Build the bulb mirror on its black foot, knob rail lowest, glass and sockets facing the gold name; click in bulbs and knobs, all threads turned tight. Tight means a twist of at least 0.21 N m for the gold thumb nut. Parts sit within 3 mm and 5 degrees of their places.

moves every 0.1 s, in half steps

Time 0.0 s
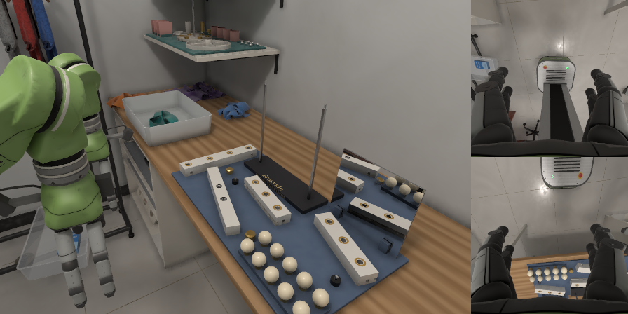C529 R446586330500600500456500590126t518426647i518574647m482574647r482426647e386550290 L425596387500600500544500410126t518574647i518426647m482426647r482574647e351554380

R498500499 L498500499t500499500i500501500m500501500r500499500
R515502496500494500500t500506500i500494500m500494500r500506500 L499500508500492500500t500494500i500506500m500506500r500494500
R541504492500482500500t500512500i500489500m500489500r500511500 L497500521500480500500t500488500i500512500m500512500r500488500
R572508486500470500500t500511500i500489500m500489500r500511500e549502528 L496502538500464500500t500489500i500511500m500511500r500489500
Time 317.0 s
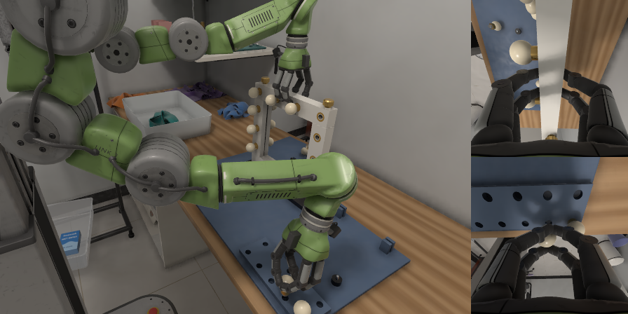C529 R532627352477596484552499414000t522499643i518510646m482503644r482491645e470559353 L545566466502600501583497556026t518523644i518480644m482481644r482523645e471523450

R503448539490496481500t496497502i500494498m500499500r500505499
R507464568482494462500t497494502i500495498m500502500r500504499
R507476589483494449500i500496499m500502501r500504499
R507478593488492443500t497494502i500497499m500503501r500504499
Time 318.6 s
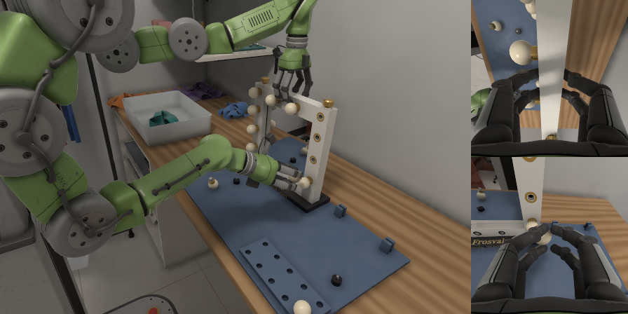C529 R542605418582544537547486413001t522493646i518509646m482509646r482489647e440573338 L545566466502600501583497556026t518523644i518480644m482481644r482523645e471523450

R520494557540476486500
R529496542523486492500
R528498527509494496500
R515500513
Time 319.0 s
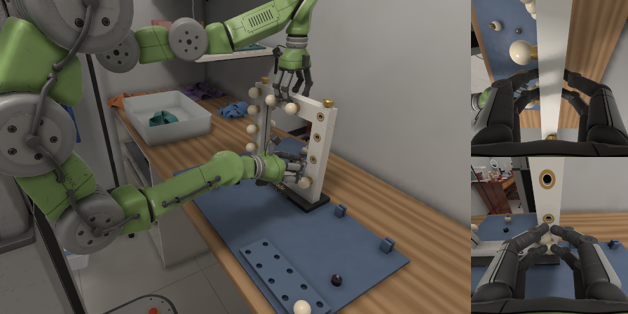C529 R547603427579529554556500417001t522493646i518509646m482509646r482489647e442575342 L545566467502600501583497556026t518523644i518480644m482481644r482523645e471523450

hold
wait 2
R502502501
hold
hold
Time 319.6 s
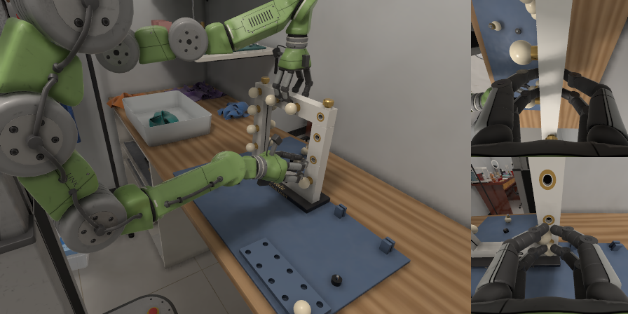C529 R547603428579529554556500417001t522493646i518509646m482509646r482489647e442575342 L545566466502600501583497556026t518523644i518480644m482481644r482523645e471523450

R500504500501506498500e503498499 Le500514500
R500504500503512495500
R499504502503518490500
R499504502504522489500
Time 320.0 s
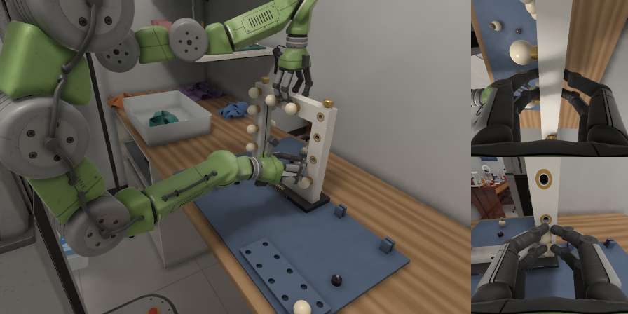C529 R547604427586524546548499412001t522493646i518509646m482509646r482489647e443577342 L545566466502600501583497556026t518523644i518480644m482481644r482523645e471523450

R498502499505524487500
R498500499506526485500
R500500500506526485500
R500502500507524488500
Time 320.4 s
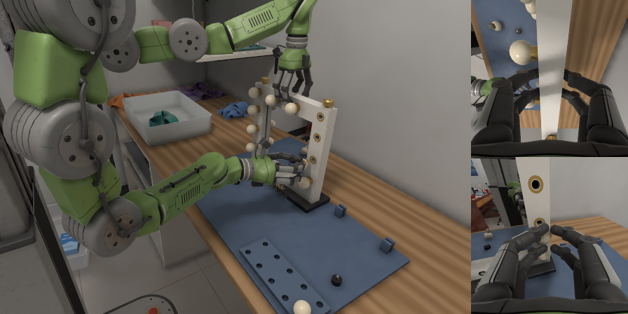C529 R547604426595513530530499405001t522493646i518509646m482509646r482489647e447580344 L545566466502600501583497556026t518523644i518480644m482481644r482523645e471523450

R500502500505518491500
R499502502502514492500
hold
R502500501
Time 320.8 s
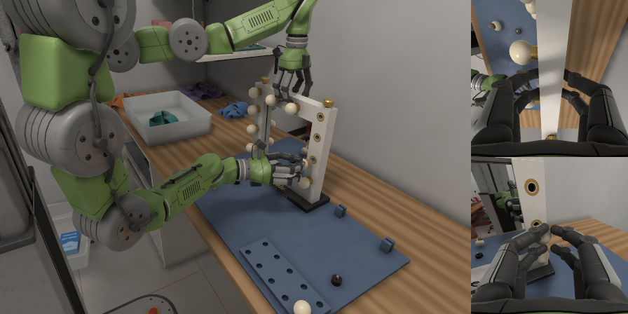C529 R547604426597508522522500403001t522493646i518509646m482509646r482489647e449581347 L545566466502600501583498556026t518523644i518480644m482481644r482523645e471523450

hold
hold
hold
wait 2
R508500507499500502500
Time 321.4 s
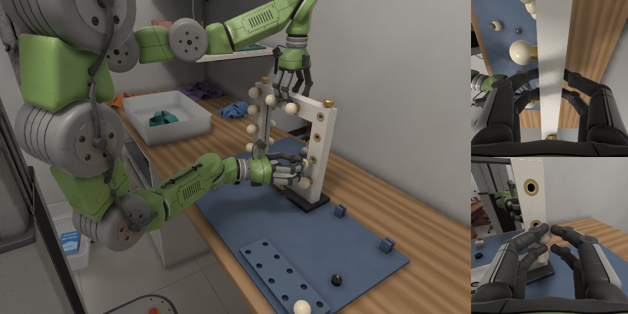C529 R547604426597508522522500403001t522493646i518509646m482509646r482489647e449581347 L545566466502600501583497556026t518523644i518480644m482481644r482523645e471523450

R514498512498500503500
R515498513
R513500510499500502500
R508500507
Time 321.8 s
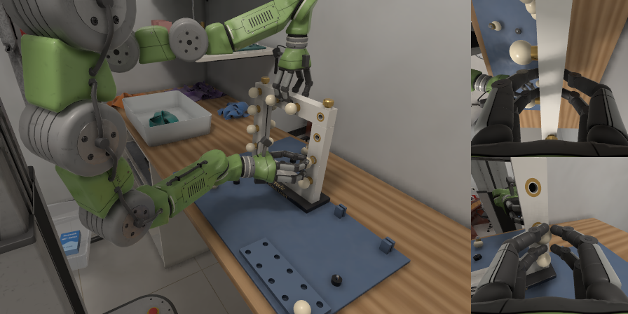C529 R550603428597510522522499403001t522493646i518509646m482509646r482489647e451581350 L545566466502600501583497556026t518523644i518480644m482481644r482523645e471523450

hold
hold
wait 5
R504500505
R511500509
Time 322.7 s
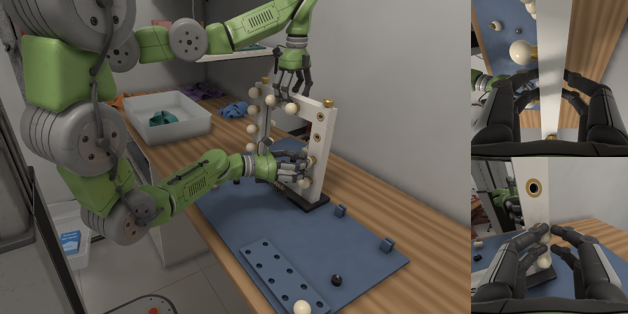C529 R551603429597510522522499403001t522493646i518509646m482509646r482489647e451581350 L545566466502600501583497556026t518523644i518480644m482481644r482523645e471523450

R513500510
R513500510
R516500512
R520500514
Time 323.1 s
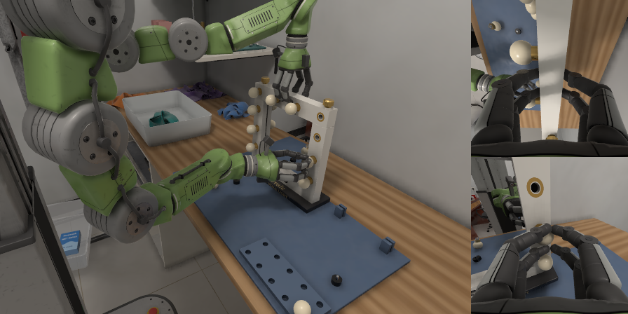C529 R552603430597510522522499403000t522497643i518510646m482509646r482493645e452581352 L545566466502600502583497556026t518523644i518481644m482481644r482523645e471523450

hold
hold
R516498509
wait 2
R506498501
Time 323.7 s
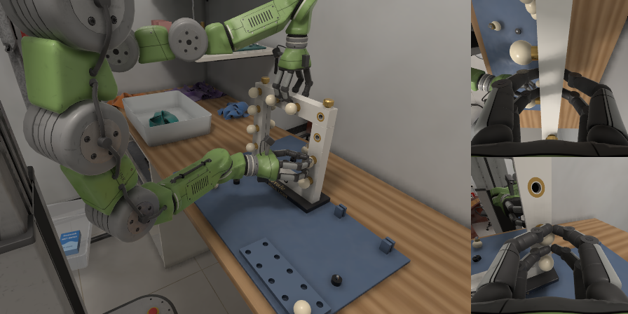C529 R552604430597510522522499403000t522498643i518511646m482509646r482494644e452581353 L545566466502600501583497556026t518523644i518481644m482481644r482523645e471523450

R494498494
R487498490
R482500487
R487504490
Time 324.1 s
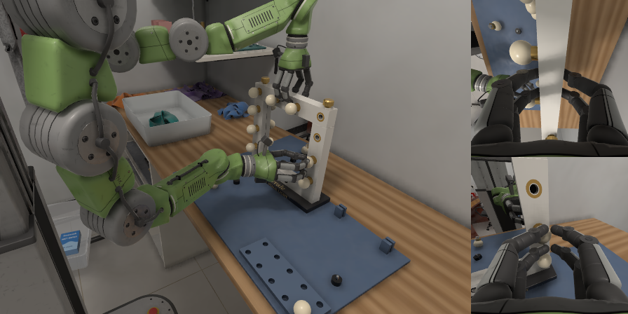C529 R550603428597510522522499403002t519491646i518510646m482509646r482492646e451581350 L545566467502600501583498556026t518523644i518480644m482481644r482523645e471523450

Rt499498501i500501501m500501501r500498501
R499500502
Rt500499500m500501500
hold
L502500501500500500500
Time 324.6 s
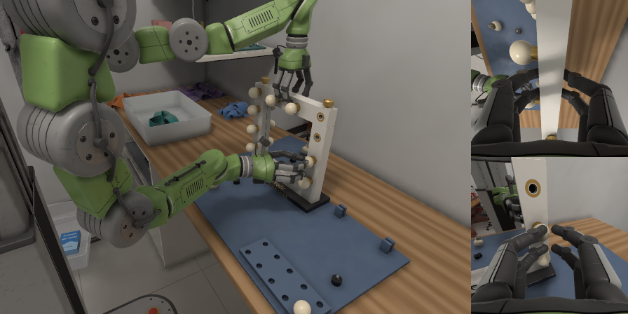C529 R549603428597510522522499403005t519490647i518511647m482510646r482490647e450581349 L545566467502600501583498556026t518523644i518480644m482481644r482523645e471523450

hold
hold
L497502501
hold
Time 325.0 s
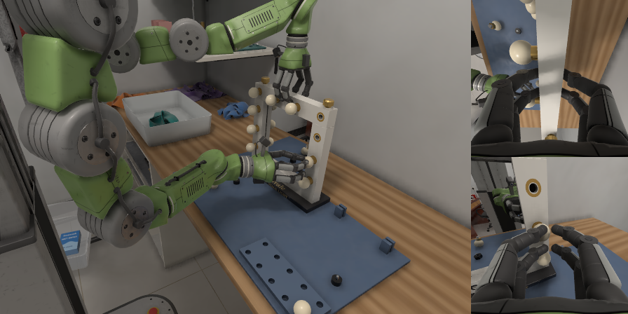C529 R549603428597510522522499403005t519490647i518511647m482510646r482490647e450581349 L545566467502600501583498556026t518522644i518480644m482480644r482523645e471523450

Rt500499500i500501500m500501500r500499500
R488500489499500502500t500493500i500506500m500507500r500493500
R473500471497500505500t500490500i500510500m500510500r500490500
R472502452491498520500i500508500r500491500
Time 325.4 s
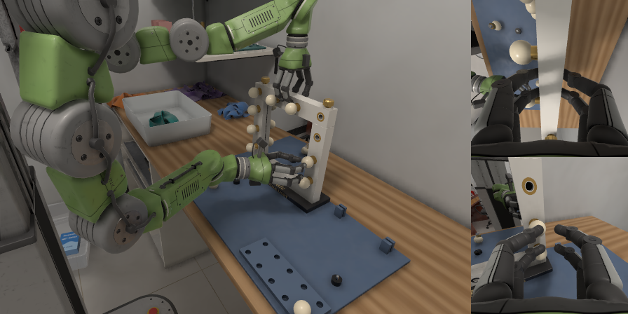C529 R546604424596514522523498403019t519482647i518517647m482517646r482483647e448581345 L545566467502600501583498556026t518522644i518480644m482480644r482523645e470523450

R487506438485496540500
R495510431480494553500
R495510431478492556500
R494512433477492558500
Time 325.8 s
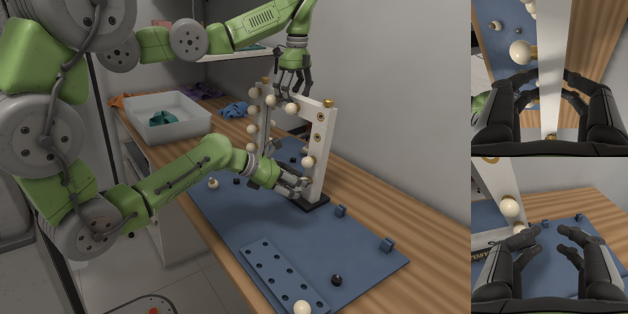C529 R544607408583552521529493404024t519480647i518520647m482520646r482480647e441576338 L545566467502600501583498556026t518522644i518480644m482480644r482523645e471523450

R496512434477492558500
R496514434476490560500
R496514434476490560500
R497514432476492560500
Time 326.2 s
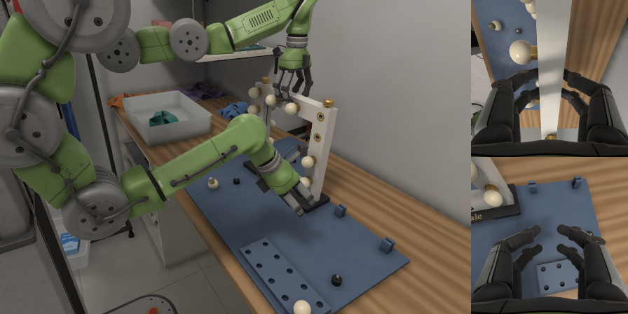C529 R543610393551585514539492408024t519480647i518520647m482520646r482479647e443572346 L545566467502600501583498556026t518522644i518480644m482480644r482523645e471523450

R498516430476492560500
R500516431476492560500
R500516431473494560500
R499518428473494560500
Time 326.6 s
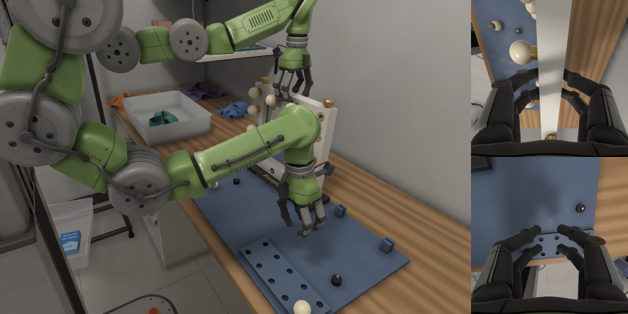C529 R541614378510600500547495412024t519480647i518520647m482520646r482479647e460567354 L545566467502600501583498556026t518522644i518480644m482480644r482523645e471523450

R498518426476494560500
R497520411479494550500
R495526394481494538500
R490528384487496523500
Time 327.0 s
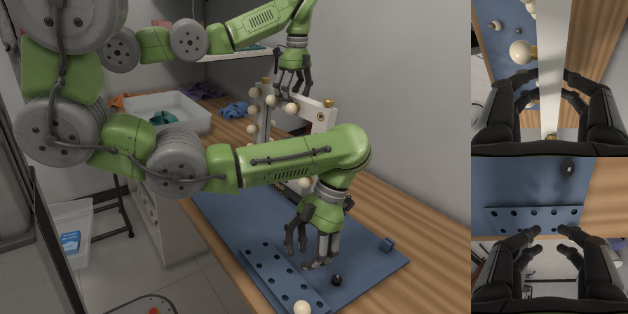C529 R540619357477596487552500415024t519480647i518520647m482520646r482479647e477558355 L545566467502600501583498556026t518522644i518480644m482480644r482523645e470523450

R489528386
R490532412
R494536449497500501500
R498526478
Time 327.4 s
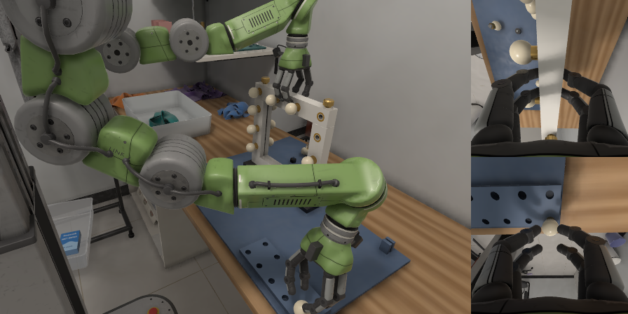C529 R538626341475596486552501415024t519480647i518520647m482520646r482479647e477559351 L545566467502600501583498556026t518522644i518480644m482480644r482523645e470523450

R498510495
Re502454501
hold
hold
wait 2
